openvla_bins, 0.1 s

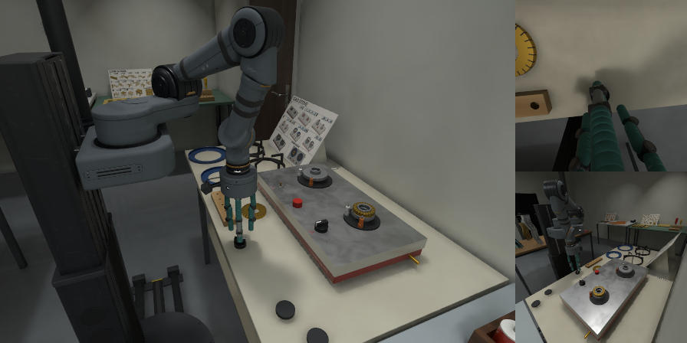R -50 173 836, 0 89 45, 86 23 -46, 53. Base. Camera 588, 1 -89 -45

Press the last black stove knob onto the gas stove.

128 128 128 128 128 128 106 128 128 128
